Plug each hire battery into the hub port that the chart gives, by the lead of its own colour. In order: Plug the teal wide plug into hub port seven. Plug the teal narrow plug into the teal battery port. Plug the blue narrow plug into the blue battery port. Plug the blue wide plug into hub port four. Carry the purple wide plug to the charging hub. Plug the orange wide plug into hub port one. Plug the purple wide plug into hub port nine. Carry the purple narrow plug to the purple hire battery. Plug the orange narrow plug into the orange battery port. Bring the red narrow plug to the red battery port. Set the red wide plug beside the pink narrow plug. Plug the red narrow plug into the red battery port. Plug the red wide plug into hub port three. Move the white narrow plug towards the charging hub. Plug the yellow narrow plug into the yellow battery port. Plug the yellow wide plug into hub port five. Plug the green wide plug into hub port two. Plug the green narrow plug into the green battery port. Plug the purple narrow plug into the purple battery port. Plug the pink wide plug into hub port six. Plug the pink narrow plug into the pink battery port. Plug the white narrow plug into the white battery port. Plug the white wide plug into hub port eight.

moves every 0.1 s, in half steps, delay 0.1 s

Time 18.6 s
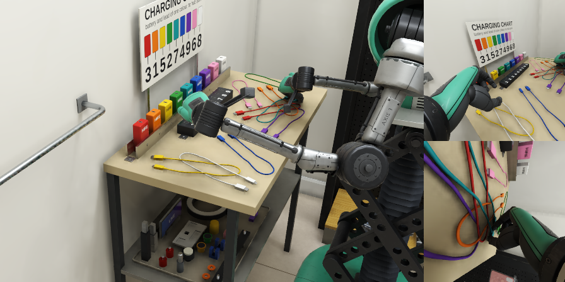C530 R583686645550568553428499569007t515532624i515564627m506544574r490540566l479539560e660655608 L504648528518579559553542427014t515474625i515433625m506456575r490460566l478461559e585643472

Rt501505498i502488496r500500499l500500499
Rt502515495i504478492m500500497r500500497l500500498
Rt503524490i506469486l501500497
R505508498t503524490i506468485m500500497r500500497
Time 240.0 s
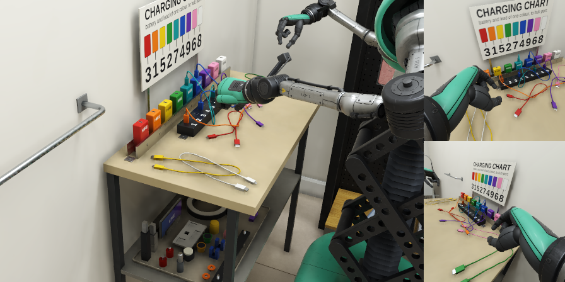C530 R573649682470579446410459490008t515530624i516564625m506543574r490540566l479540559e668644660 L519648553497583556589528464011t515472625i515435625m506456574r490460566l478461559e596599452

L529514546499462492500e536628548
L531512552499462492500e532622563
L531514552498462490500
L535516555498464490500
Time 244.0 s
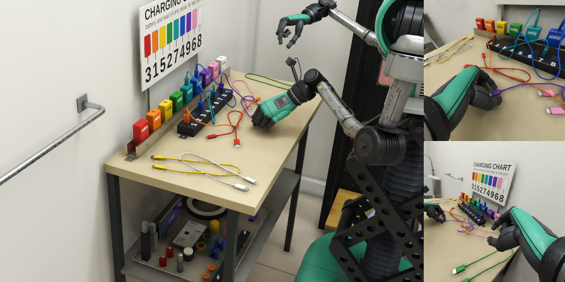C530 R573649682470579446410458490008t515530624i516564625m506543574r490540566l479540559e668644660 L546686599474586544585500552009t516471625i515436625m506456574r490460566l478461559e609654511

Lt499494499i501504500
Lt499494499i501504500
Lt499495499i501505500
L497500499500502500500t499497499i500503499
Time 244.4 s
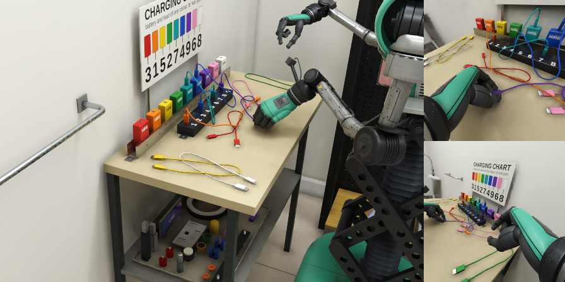C530 R573649682470579446410458490008t515530624i516564625m506543574r490540566l479540559e668644660 L546686599473586543585500552002t516466625i516441626m506456574r490460566l478461559e609654511

L497500499500514500500t499496498i500504498m500500497r500499498l501500498
L496500500500528500500i500503498r500500497e477490462
L497498499500536500500m500500497r500500497l501500497
L496498500500536500500m500500497r500500497
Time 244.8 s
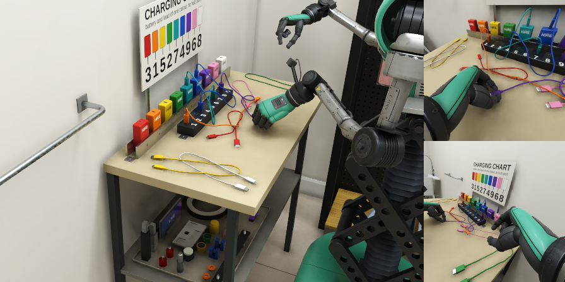C530 R573649682470579446410458490008t515530624i516564625m506543574r490540566l479540559e668644660 L546686599478586546590500543002t516466624i516441625m506456572r490459564l479461558e607653507

L496498500502536499500
L496498500502536499500m500500498r500499498l500499499
L496498500500538500500
L494498501500538500500
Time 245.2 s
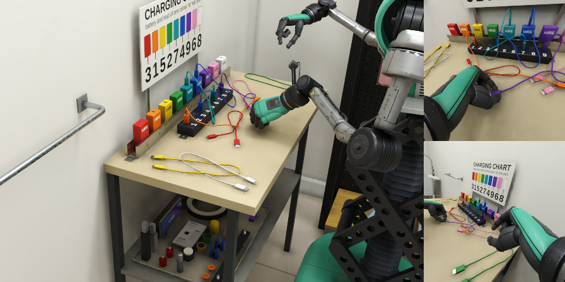C530 R573649682470579446410458490008t515530624i516564625m506543574r490540566l479540559e668644660 L545686599493586550599500515002t516465624i516441625m506456569r490459561l479460555e601649498

L494500501500536500500e459472466
L496500500500536500500
L496500500500536500500
L494500501500536500500
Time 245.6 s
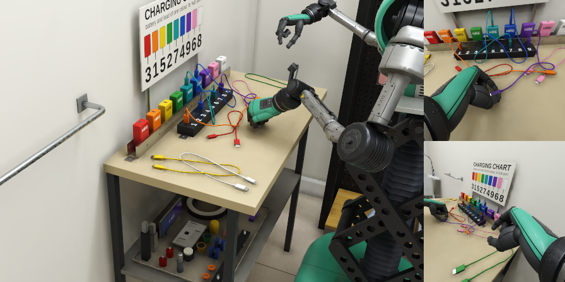C530 R573649682470579446410458490008t515530624i516564625m506543574r490540566l479540559e668644660 L545685599504586550600500491001t516465624i516441625m507456569r490459561l479460555e593644491

L494500502500536500500
L494500502502536499500
L496500502502536499500
L496500500500536500500t500497500m500500499
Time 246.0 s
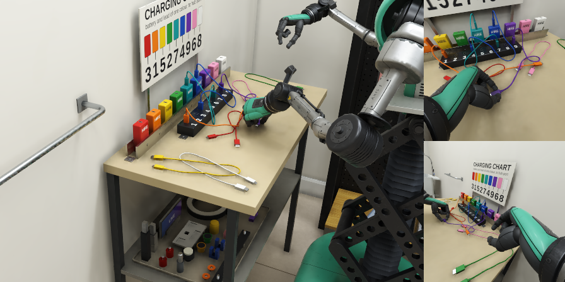C530 R573649682470579446410458490008t515530624i516564625m506543574r490540566l479540559e668644660 L544685600517586548594500465001t516465624i516441625m507456569r490459561l479460555e585637487

L494500502499536498500
L494500502498534501500
L499500503486522508500
L503498503475508517500e483498521
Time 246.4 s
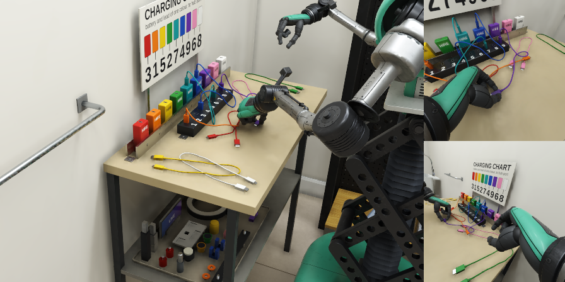C530 R573649682470579446410459490008t515530624i516564625m506543574r490540566l479540559e668644660 L543685600529587540581501441001t517465624i516442625m507456568r490459561l479460555e576630486

L507498506468502523500
L505498507469500524500
L505498507469500524500
L505498507469500524500
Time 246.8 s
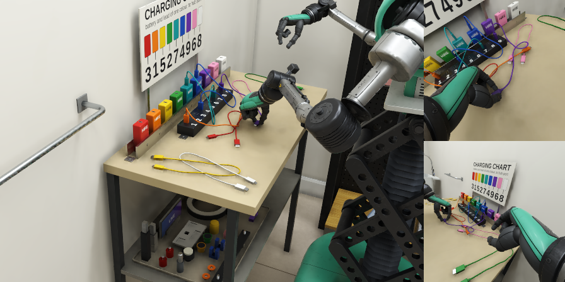C530 R573649682470579446410458490008t515530624i516564625m506543574r490540566l479540559e668644660 L544685600514597519580500440001t517465624i516441625m507456568r490459561l479460555e573631491

L505500507469500524500
L505500507469500524500
L505502507467500525500
L505502507467500523500
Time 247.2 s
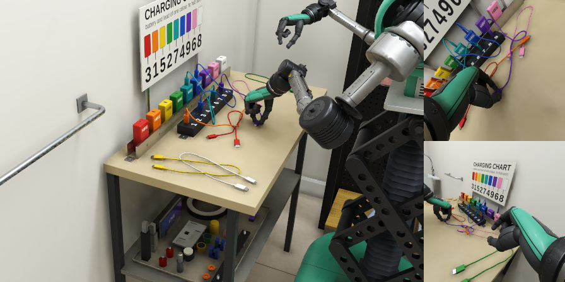C530 R573649682470579446410459490008t515530624i516564625m506543574r490540566l479540559e668644660 L544685601497600497580501440001t517465624i516441625m507456568r490459561l479460555e571634500

L505502507468500523500
L504504505469500524500
L504504505469500524500e493500553
L504504505470500522500
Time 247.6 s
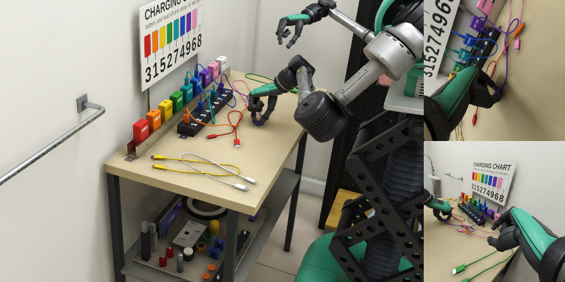C530 R573649682470579446410459490008t515530624i516564625m506543574r490540566l479540559e668644660 L544685601480594474580500440001t517465624i516441625m507456568r490459561l479460555e570636512

L502504504480500515500
hold
hold
L499500498
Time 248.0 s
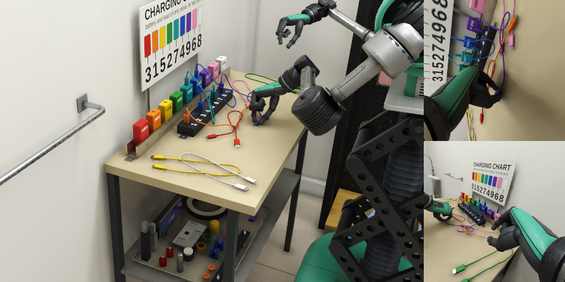C530 R573649682470579446410458490008t515530624i516564625m506543574r490540566l479540559e668644660 L544685601472589463580500440001t516465624i516441625m507456568r490459561l479460555e570636519

L499500498498500501500
L503502501488500507500t500498499i500503499m500500501
L504504505477502517500i500502500r500500501
L505506507471502524500t500499500l500500501
